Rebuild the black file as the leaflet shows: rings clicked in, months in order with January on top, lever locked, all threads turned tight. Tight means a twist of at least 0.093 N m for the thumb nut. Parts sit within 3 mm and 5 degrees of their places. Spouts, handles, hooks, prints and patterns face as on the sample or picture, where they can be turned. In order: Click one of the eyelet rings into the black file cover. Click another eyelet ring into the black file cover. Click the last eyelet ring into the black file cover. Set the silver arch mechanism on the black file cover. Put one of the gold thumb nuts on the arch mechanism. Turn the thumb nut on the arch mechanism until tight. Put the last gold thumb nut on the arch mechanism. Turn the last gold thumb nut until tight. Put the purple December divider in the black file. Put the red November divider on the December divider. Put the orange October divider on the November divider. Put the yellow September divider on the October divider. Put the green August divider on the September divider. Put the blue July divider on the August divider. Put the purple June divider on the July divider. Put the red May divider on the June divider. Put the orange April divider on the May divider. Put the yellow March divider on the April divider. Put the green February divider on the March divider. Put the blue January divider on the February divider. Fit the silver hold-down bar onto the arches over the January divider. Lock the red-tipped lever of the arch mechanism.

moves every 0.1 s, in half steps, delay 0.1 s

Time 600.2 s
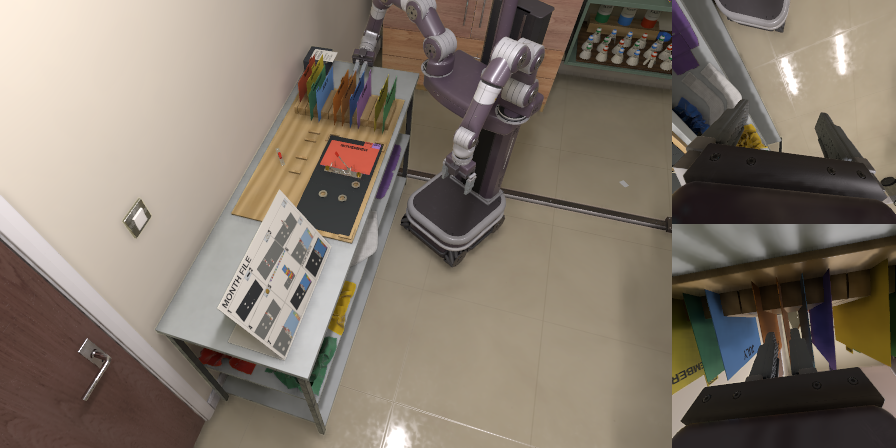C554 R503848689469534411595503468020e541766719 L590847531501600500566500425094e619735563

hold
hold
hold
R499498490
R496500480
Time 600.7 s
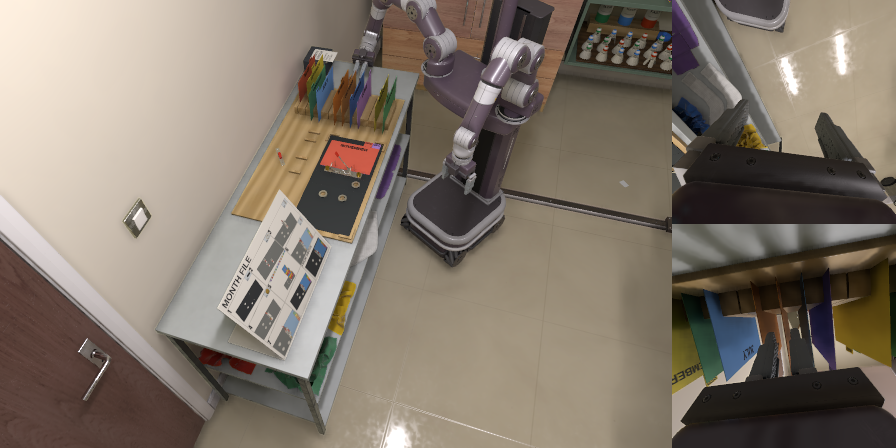C554 R503848689469534411595503468020e541766719 L590847531501600500566500425094e619735563

R495504474499500498500
R494506473
R495506474
R496504480
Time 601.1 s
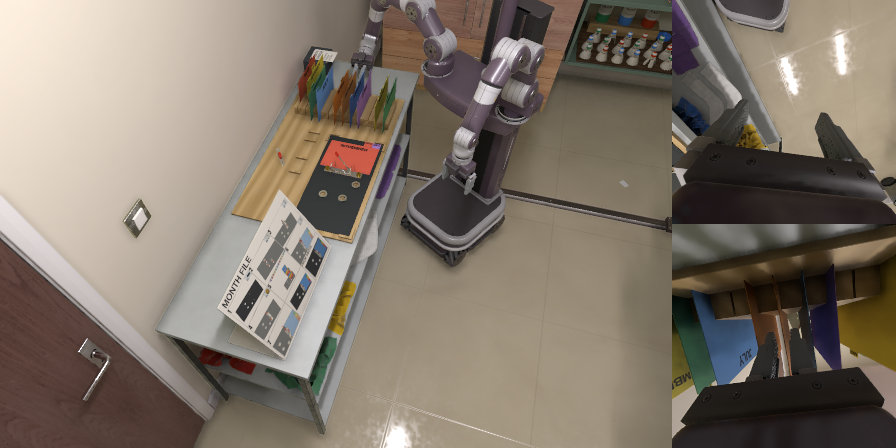C554 R502850683469534411595502468020e539766716 L590847531501600500566500425094e619735563

R499500490
hold
hold
R502498499500498500480
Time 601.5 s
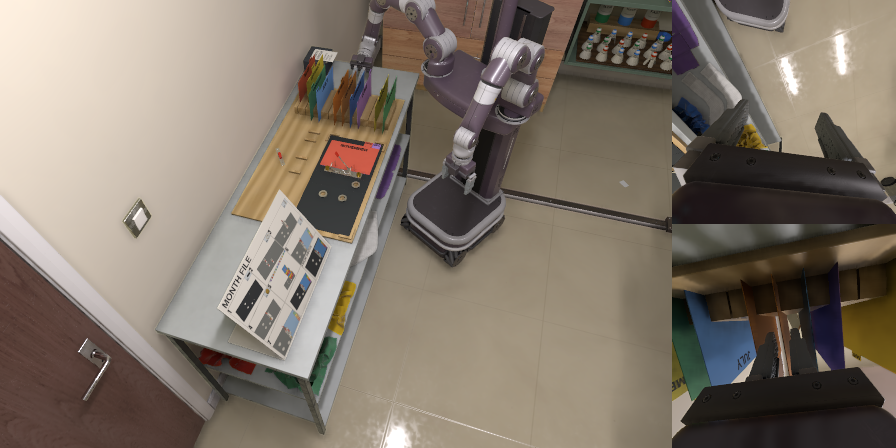C554 R501850682469534411595502468020e538766715 L590847531501600500566500425094e619735563

hold
hold
hold
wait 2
R502482499
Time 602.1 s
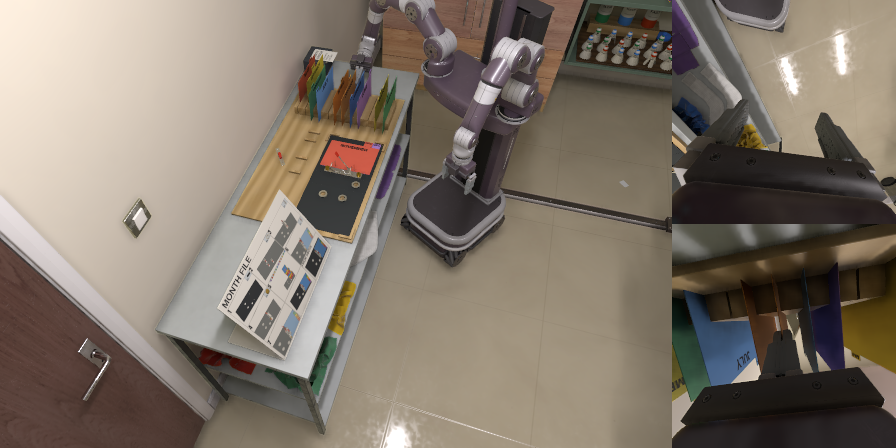C554 R501850682470534411595502469000e538767715 L590847531501600500566500425094e619735563

R502462499
R503436497
R501418496498502501500
R490404488493504498500
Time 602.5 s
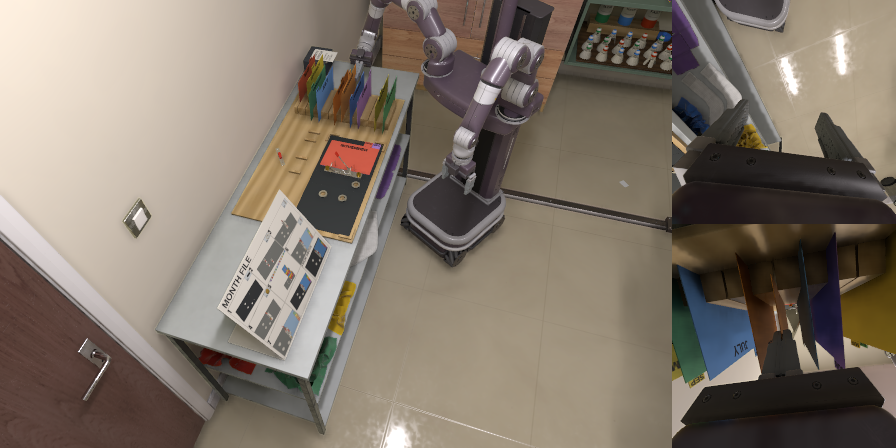C554 R501843681470534411595502469000e540760713 L590847531501600500566500425094e619735563

R479398477488508495500
R470398463483512492500
R464400450479516492500
R464406440474518489500
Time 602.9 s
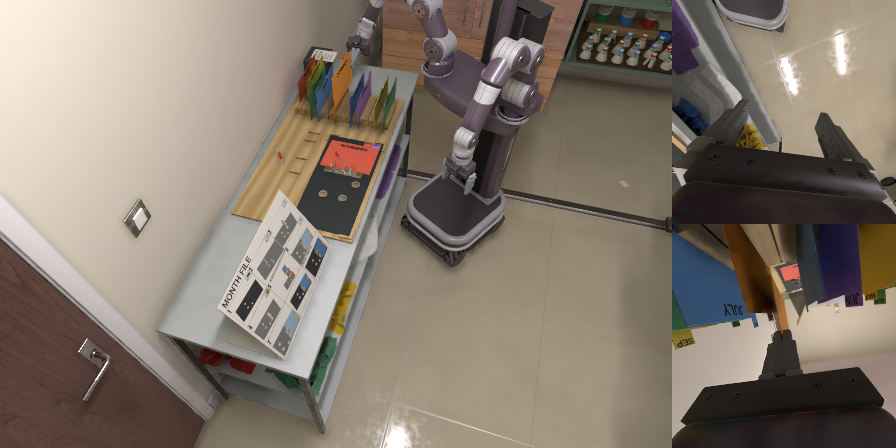C554 R496820676464528411592495462000e544746705 L590847531501600500566500425094e619735563

R464410434474520489500
R466416429473520487500
R469422424471522488500
R472432419471524486500
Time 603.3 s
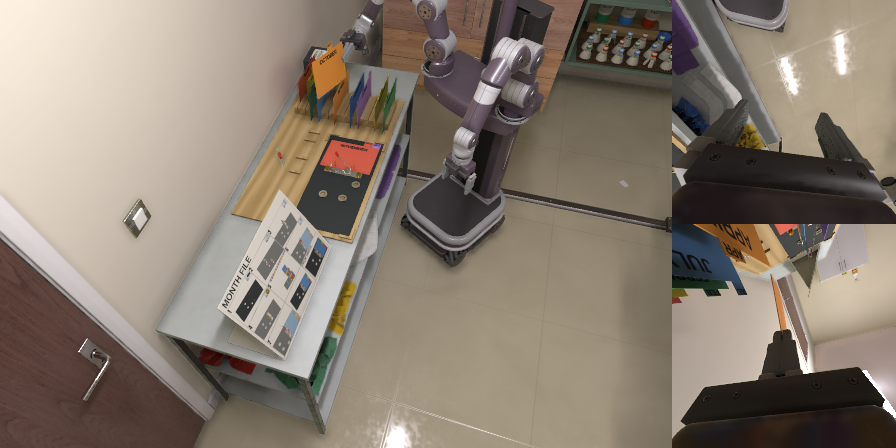C554 R488802661454516413585479451000e546736694 L590847531501600500566500425094e619735563

R476440417471524486500
R481450416473522485500
R488460416473522485500
R492472417473524485500
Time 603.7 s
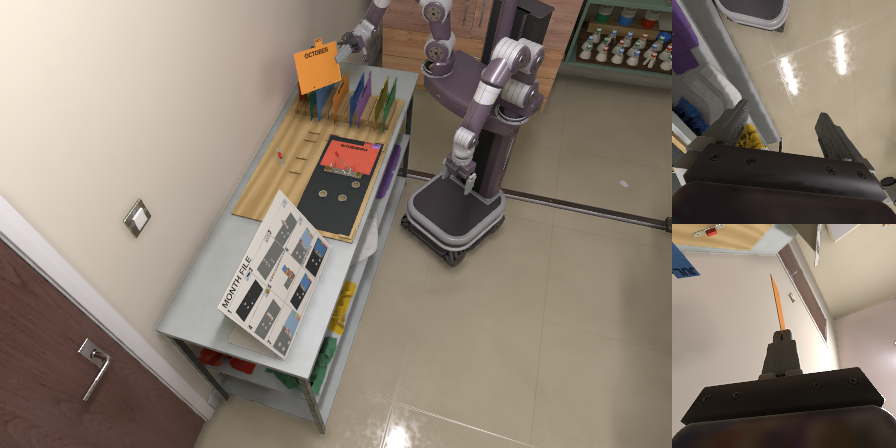C554 R483791644441506420572460444000e551729681 L590847531501600500566500425094e619735563

R497482418473524485500
R503492420473524485500
R508500422472522483500
R515512425472522483500
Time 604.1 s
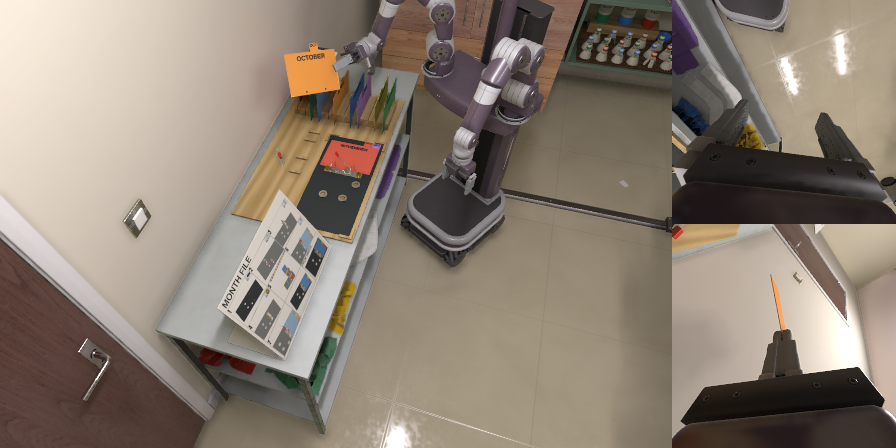C554 R482788626428498431556441442000e554727668 L590847531501600500566500425094e619735563

R521522429472524483500
R526532434472524483500
R529540437475522485500
R536550444475522485500
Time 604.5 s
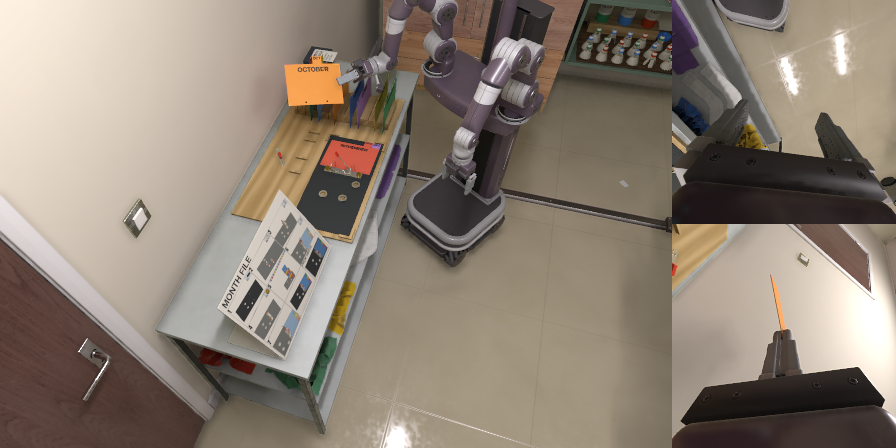C554 R486793612416495445538424448000e554729654 L590847531501600500566500425094e619735563

R540556451475524485500
R543564456475524485500
R547570461473524485500
R551576468473524485500
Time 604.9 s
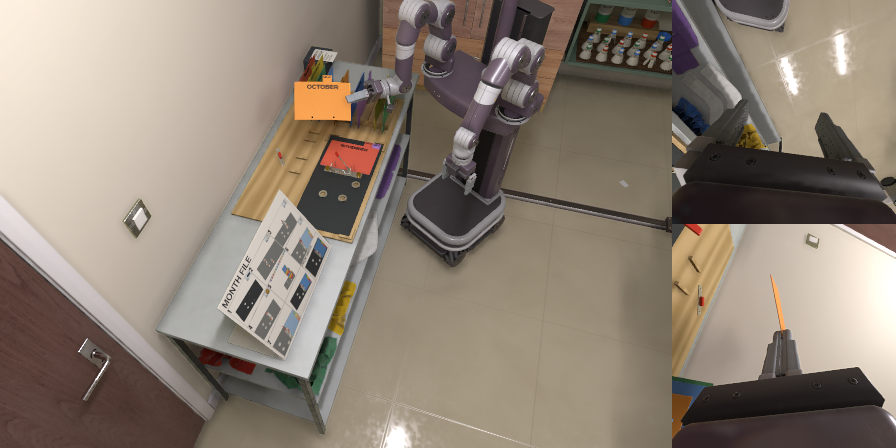C554 R494806601408497461521412458000e554738634 L590847531501600500566500425094e619735563

R555582473475524486500
R555590480475524486500
R554594484475524486500
R552596487475524486500
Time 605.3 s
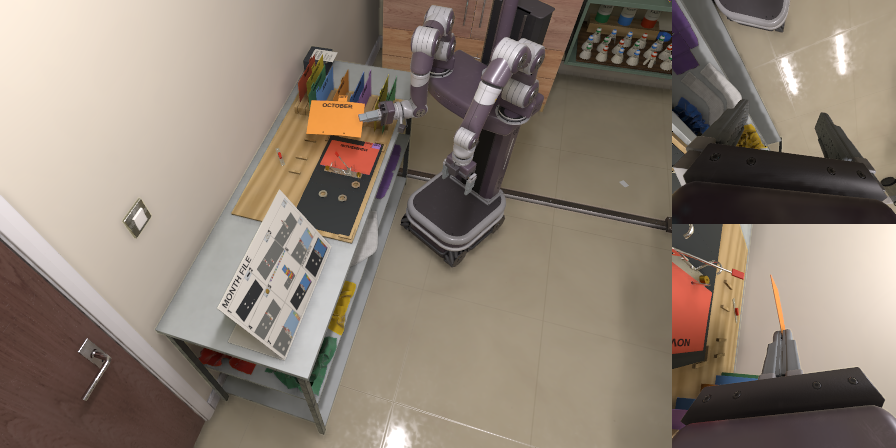C554 R505824596402500479506404473000e563753614 L591847531501600500566500425094e619735563

R549598490478522488500
R538594489483518491500e537578449
R528584488485514492500e526572459 Le498502501
R516564489490510495500
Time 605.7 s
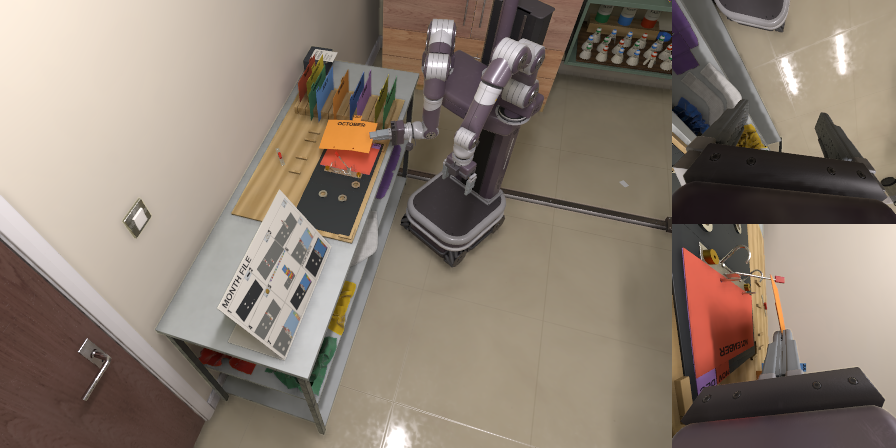C554 R514844593400505494496401487000e573771602 L591848531501600500566500425094e619735563

R505542490
R500520494499500498500
R500504500499500498500
hold
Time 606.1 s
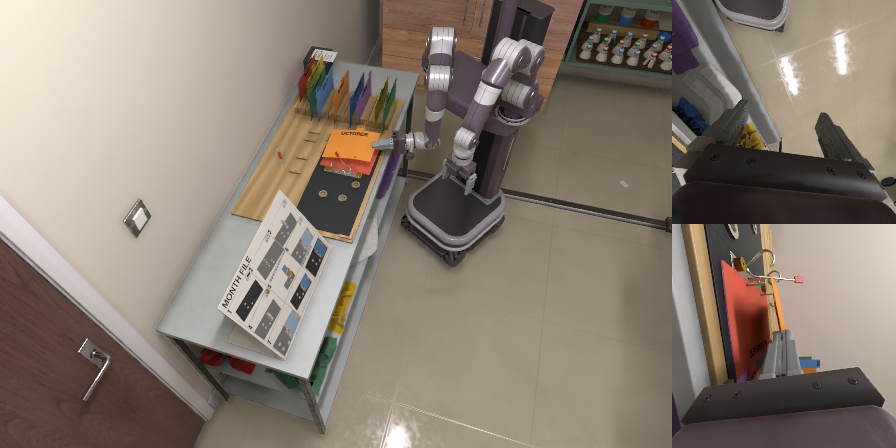C554 R516852590400506497494401491000e575780598 L591847531501600501566500425094e619735563

hold
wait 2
R499498504
hold
hold
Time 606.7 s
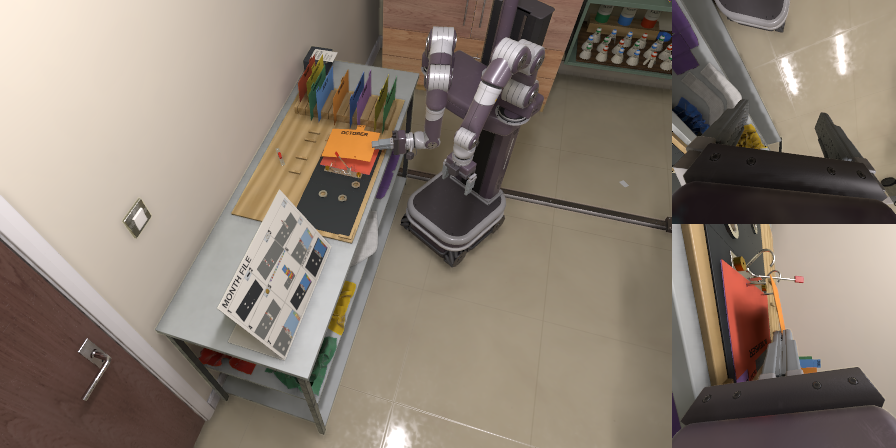C554 R516852591400507497494401491000e575780598 L591848531501600501566500425094e619735563

hold
R497498488
R491500476500498500500
R491502476
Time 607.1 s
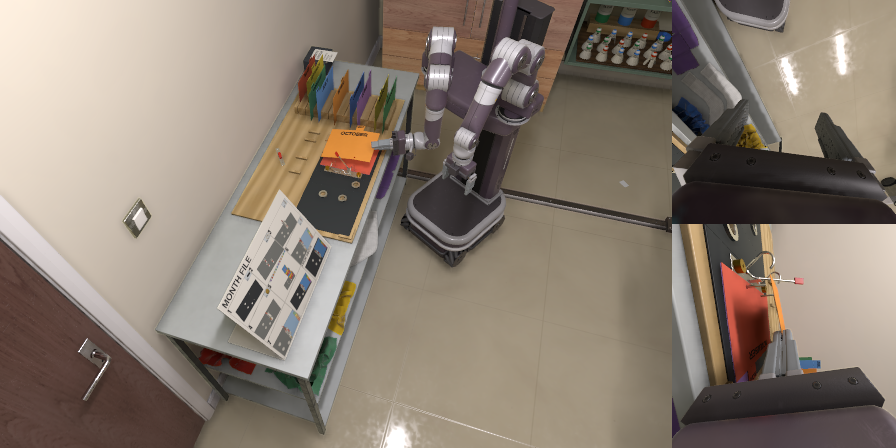C554 R515852589400507497494401491000e575780598 L591847531501600501566500425094e619735563

R495502483
R500504492
R500510500
R501516502
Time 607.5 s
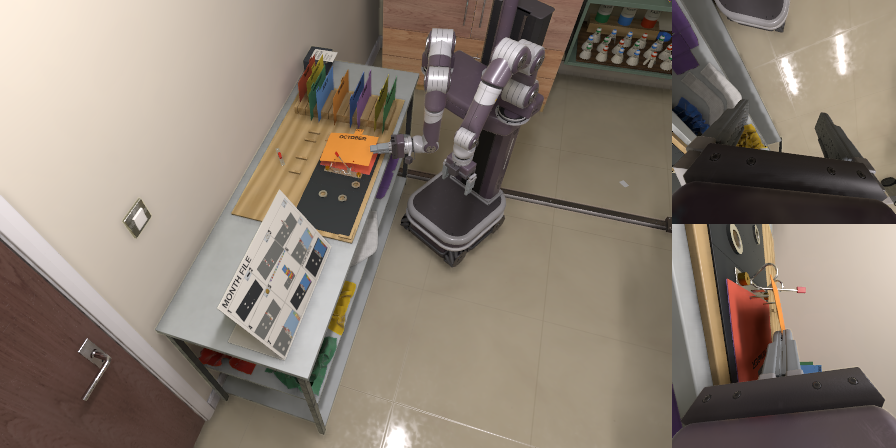C554 R514853586400507496494401491000e574781597 L591848531501600501566500425094e619735563

R501520502
R502522501
R502524501
R501524502
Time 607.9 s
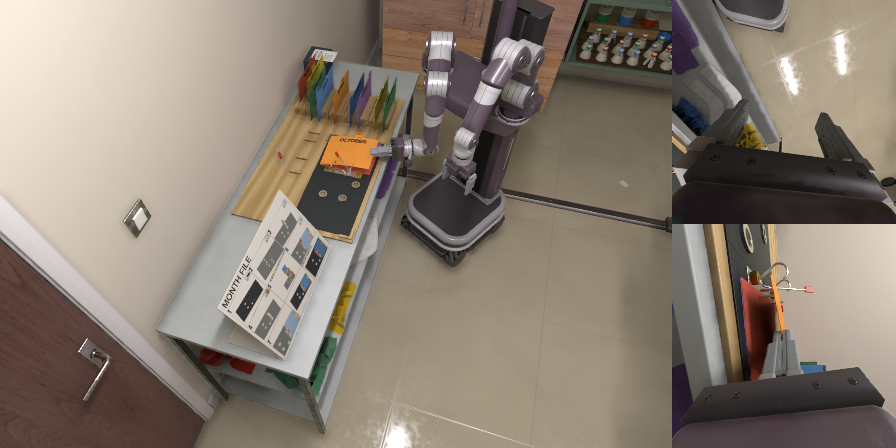C554 R514858586400507496494401491000e574785596 L591848531501600501566500425094e619735563

R501520502
R501512502
hold
hold
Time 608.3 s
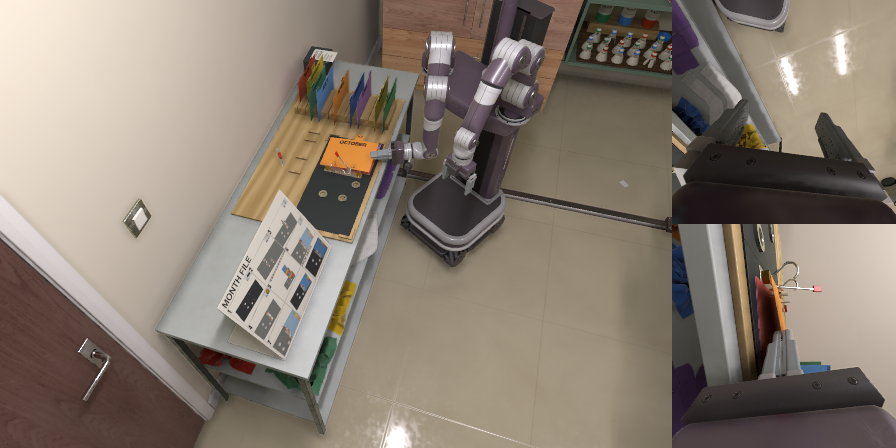C554 R514862586400507496494401491000e574790596 L591848531501600501566500425094e619735563

hold
R501498502500498500510
R501498502500498500509
hold
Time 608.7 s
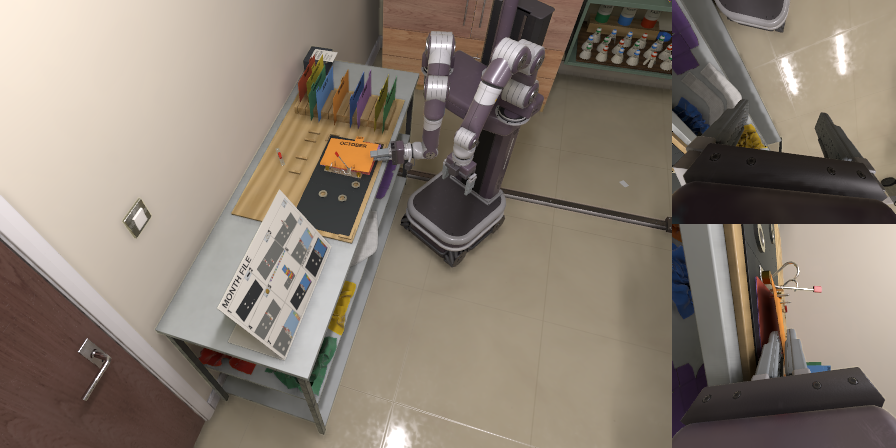C554 R514862585400507496494401490010e574790596 L591848531501600501566500425094e619735563

hold
R510498505
R524498510
R537498514
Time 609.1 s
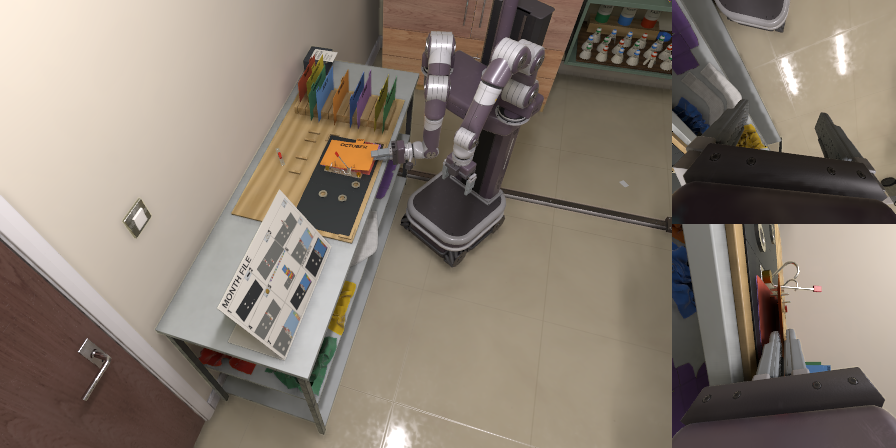C554 R516862586400507495494401490009e574790596 L591848531501600501566500425094e619735563

R549498519
R545478520
R527442519504498499500
R501414518508494500500
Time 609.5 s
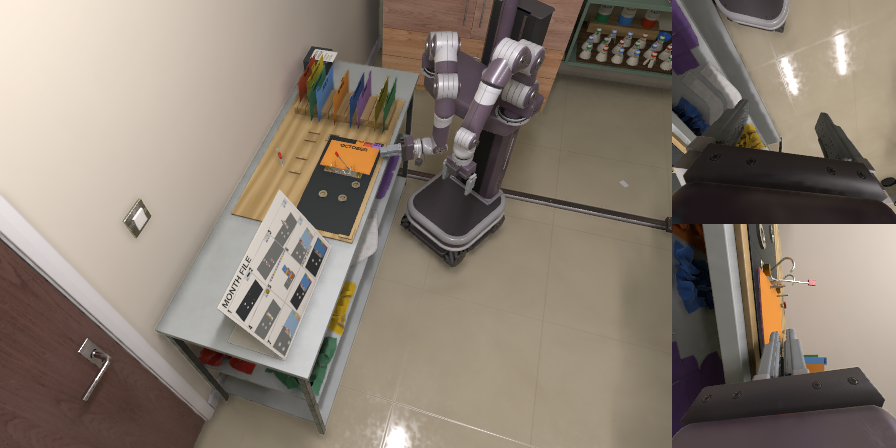C554 R525859589400507495494401490009e582788596 L591848530501600501566500425094e619735563

R480398518514490498500
R462396520520486498500
R449398523525484499500
R438406529527482500500
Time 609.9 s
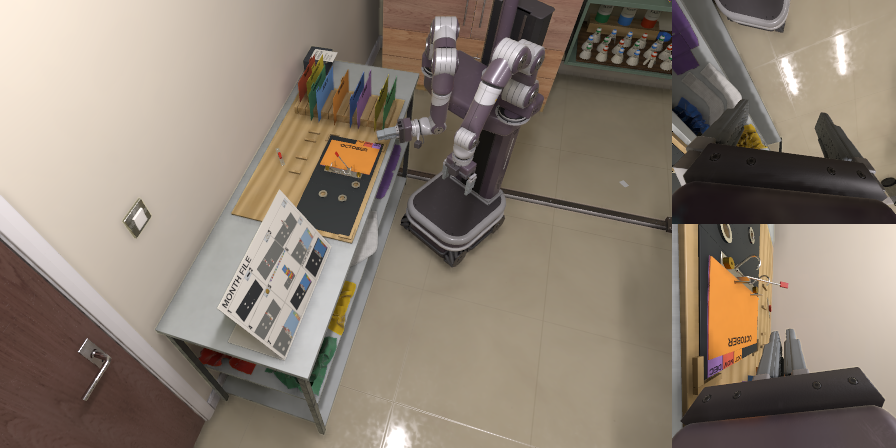C554 R520838593401510487493403478009e579767602 L591848531501600501566500425094e619735563

R430414533530480502500
R428424540532478503511
R431432548532478503500
R435440555532480503500
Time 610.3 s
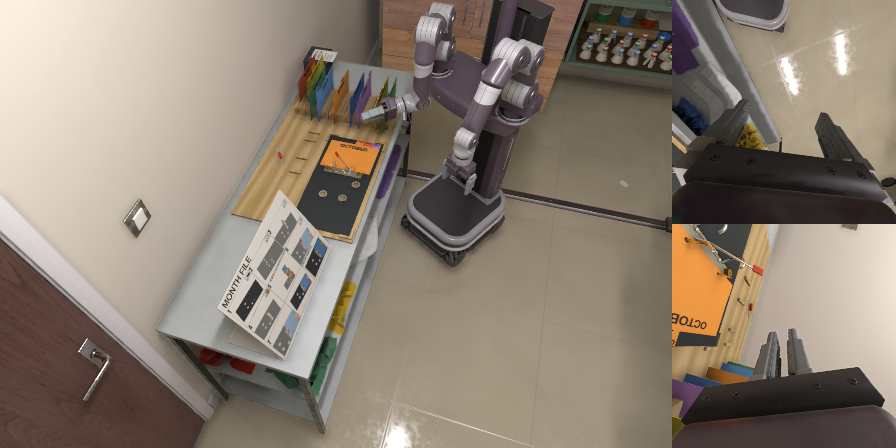C554 R505821599404514474498410456020e566747618 L591848531501600501566500425094e619735563

R436446558532480503500
R438454564532478503500
R442460571533478505500
R445468577533478505500
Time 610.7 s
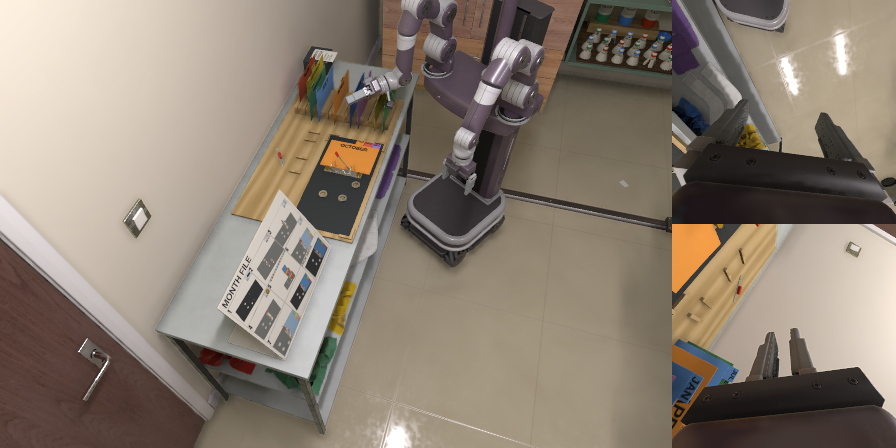C554 R491811612409520464508423436020e557734640 L591848531501600501566500425094e619735563

R449472582533478505500
R453476589533476505500
R459478593531476506500
R462484599531476507500
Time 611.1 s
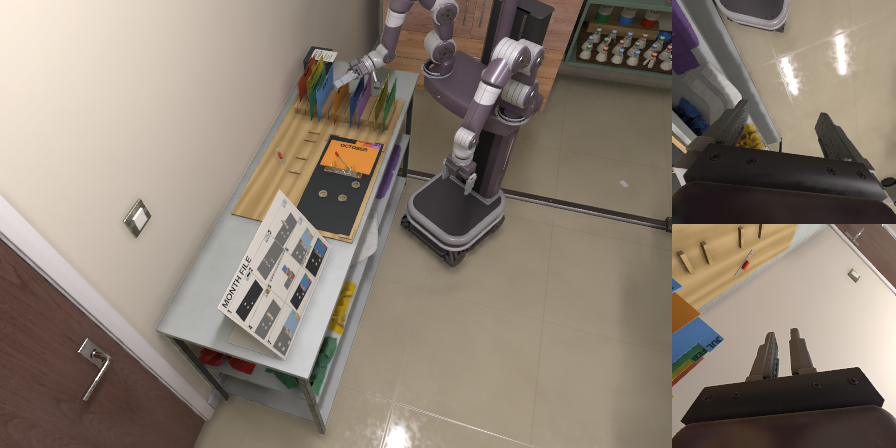C554 R481806629415526454523441423020e556727659 L590847531501600501566500425094e619735563

R466490604531476507500
R471494607529476506500
R475496607527474507500
R480500608527474507500
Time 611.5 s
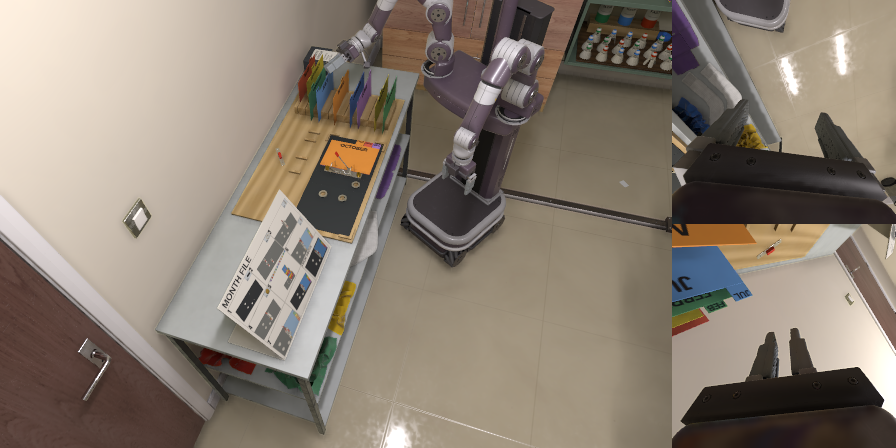C554 R473804651423533445541459418020e554726673 L590847531501600501566500425094e619735563

R484504609527474507500
R489506610527474507500
R492508609525472507500
R494512608523470506500
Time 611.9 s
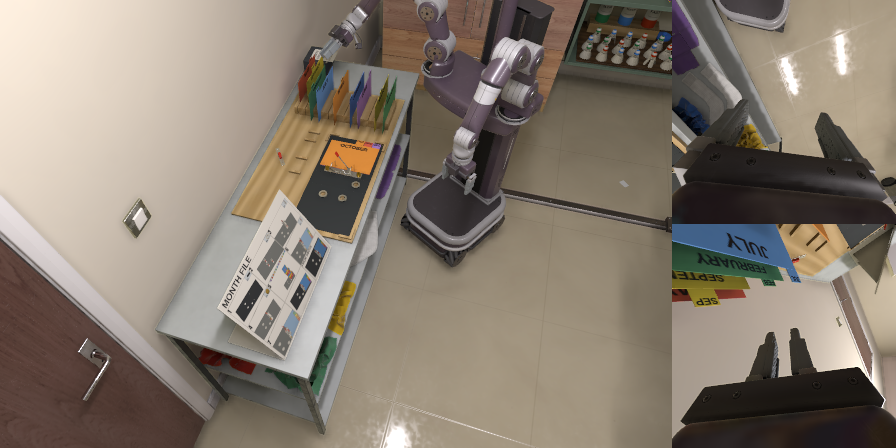C554 R470805672432540439556475421020e549729686 L590847531501600501566500425094e619735563

R496516607523470506500
R498522607523470506500
R501528604523468506500
R504536599522468504500
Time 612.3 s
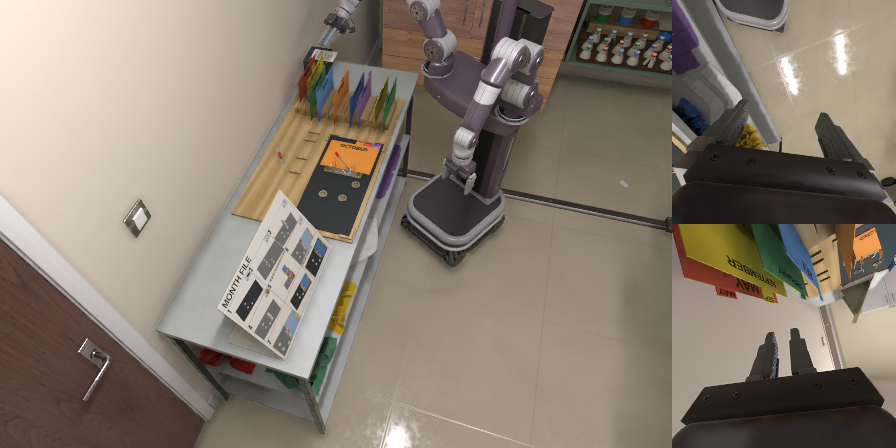C554 R469809698446549432575492435020e544738701 L590847531501600501566500425094e619735563

R502544593521468502500
R501558581520466503500
R499576567520466503500
R496592543515472502500
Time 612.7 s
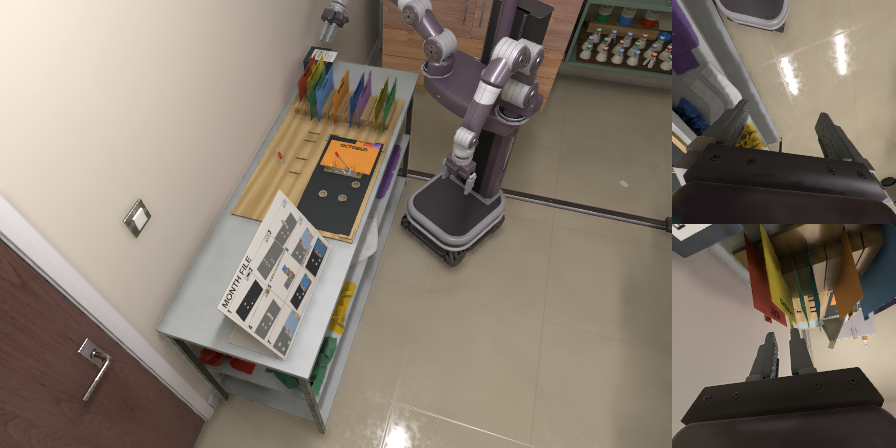C554 R469818716460558429588501452020e537755715 L590847531501600501566500425094e619735563

R492600515511480501500
R490590493506486500500
R491564482504492501500
R495536483
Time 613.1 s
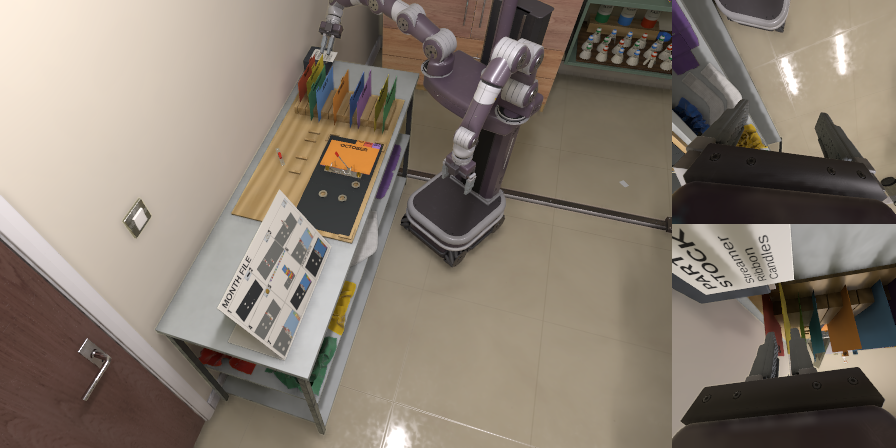C554 R468840722472564428595505468020e531775720 L590847531501600500566500425094e619735563

R499512490
hold
hold
hold
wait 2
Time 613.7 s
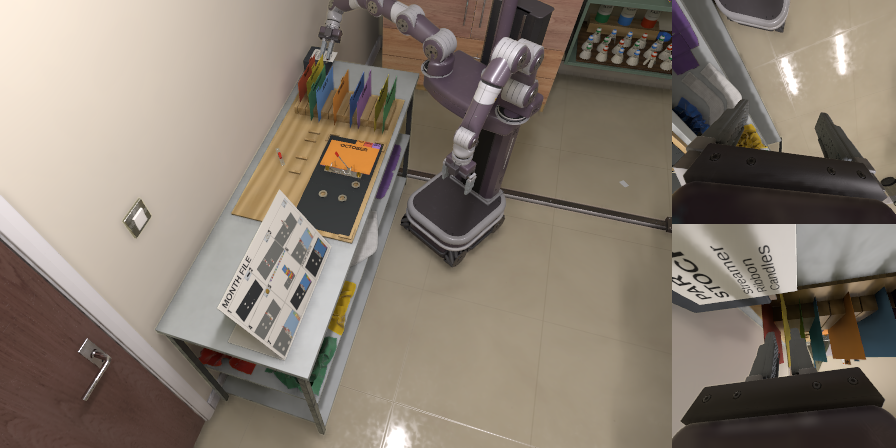C554 R467843721472564429595506468020e530778720 L590847531501600500566500425094e619735563

R503496497
hold
R503498497
hold
hold
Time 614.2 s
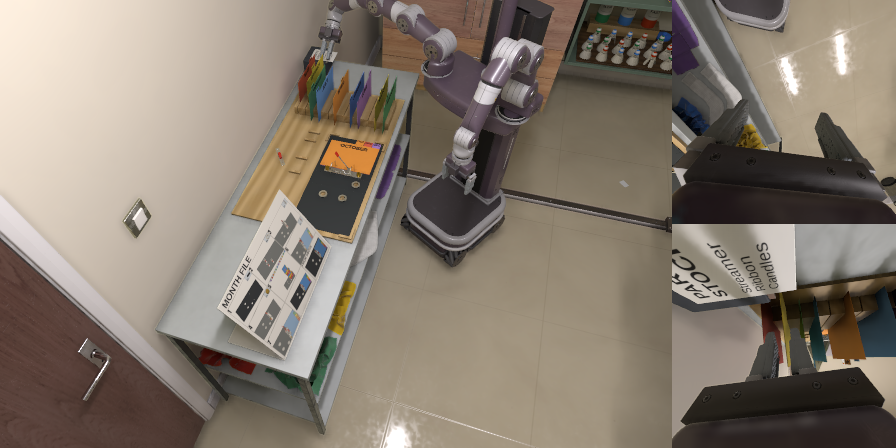C554 R467843720472564429595506468020e530777720 L590847531501600500566500425094e619735563

R500504492499500498500
R495512483
R493518477497500497500
R493518475
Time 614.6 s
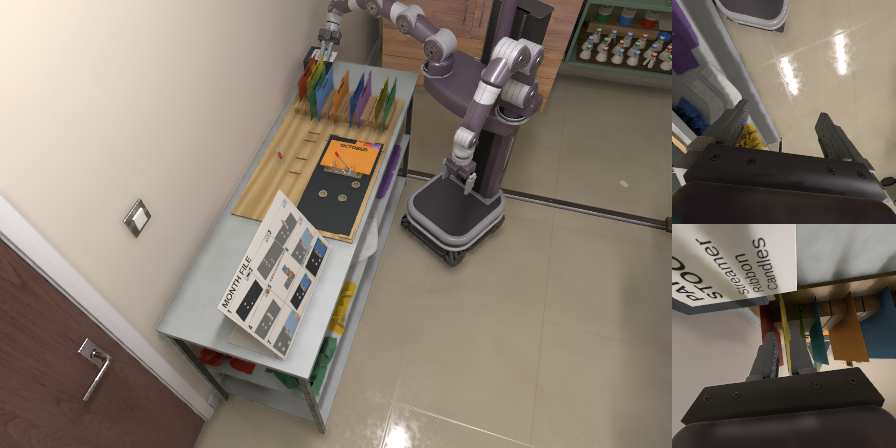C554 R466845718473564428595504468020e529778719 L590847531501600500566500425094e619735563

R493516477
R496514480
R499506490500500500500
hold
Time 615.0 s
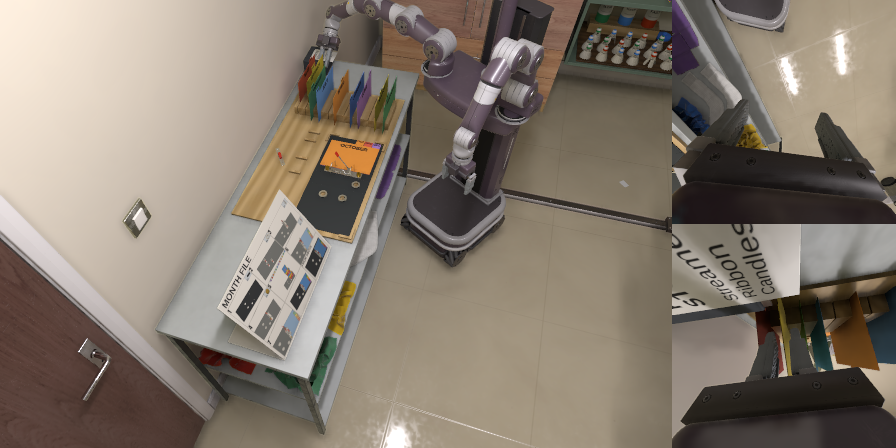C554 R465849714474564428595503468020e527779717 L590847531501600500566500425094e619735563

hold
R502498499500500500480
hold
hold
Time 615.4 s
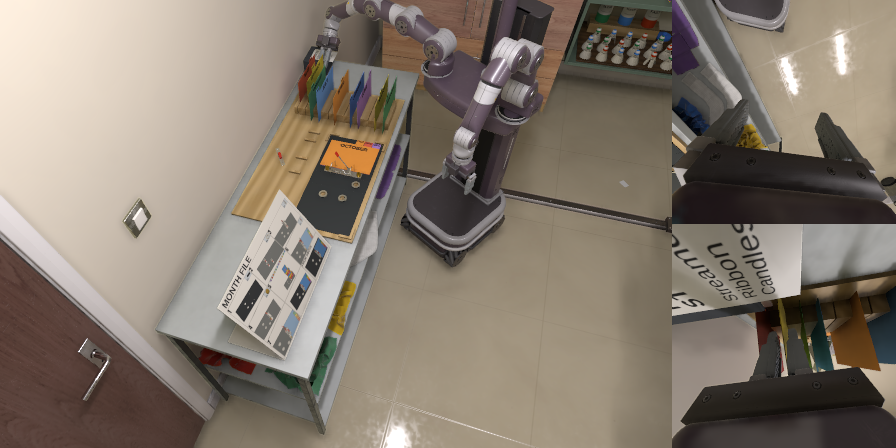C554 R465849714474564428595503468004e527780717 L590847531501600500566500425094e619735563

hold
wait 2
R504480499
R504458499
R504432499
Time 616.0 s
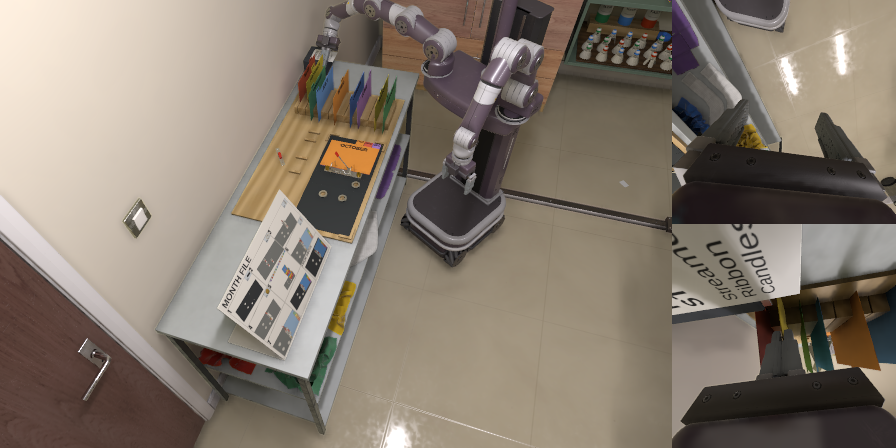C554 R465848714474564428595503468004e527779717 L590847531501600500566500425094e619735563

R503414495498500501500
R494398481490502503500
R486394460481504506500
R480398439475508507500
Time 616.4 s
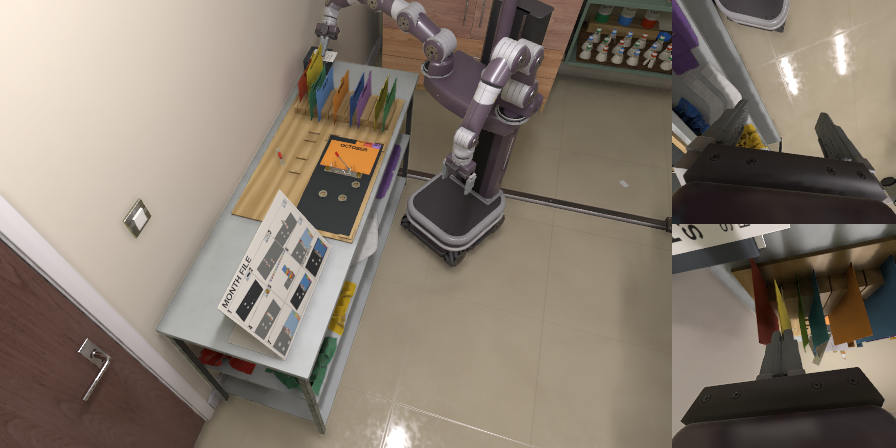C554 R464831712472562426594503467004e529768715 L590847531501600500566500425094e619735563

R478406425471512507500
R480412416468514505500
R482418409468516505500
R485424406468518505500
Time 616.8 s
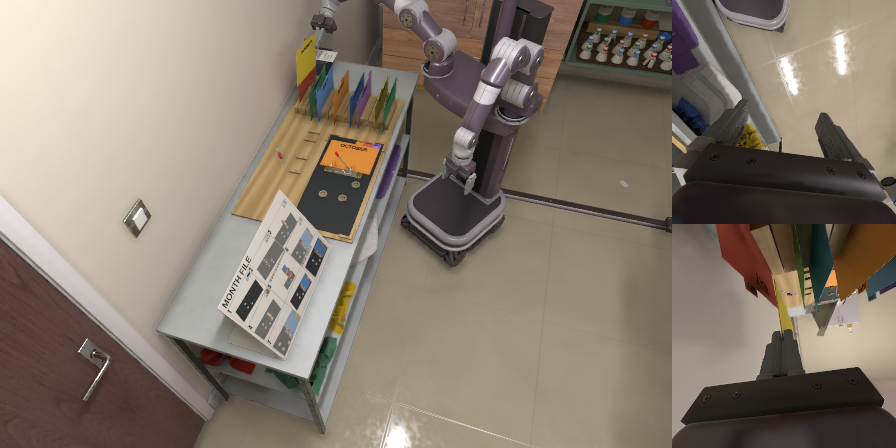C554 R460813700465548419592500460004e531756708 L590847531501600500566500425094e619735563

R488430403468520503500
R493436400468520499500
R499442396468522497500
R504446394470522496500
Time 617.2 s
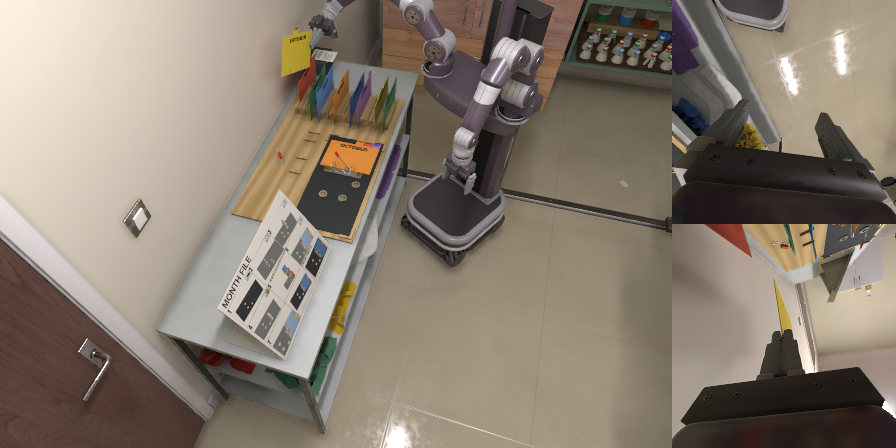C554 R456797677451526417584490447004e534744697 L590847531501600500566500425094e619735563

R511452395469522494500
R517460395469522493500
R522468398470522490500
R529476402469522486500
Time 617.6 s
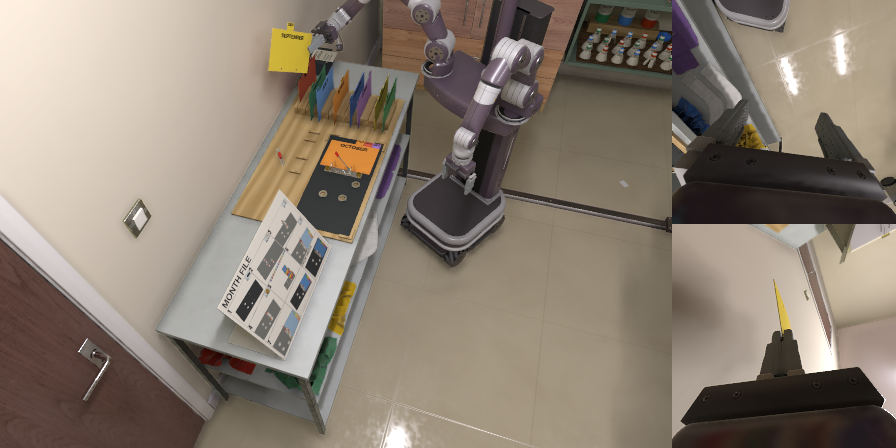C554 R457787655438510422574474438003e541734683 L590847531501600500566500425094e619735563

R536484404468522484500e532468440
R542492410470520484500e531472443
R546498416472520483500e532478445 Le500498500
R552506422472518481500
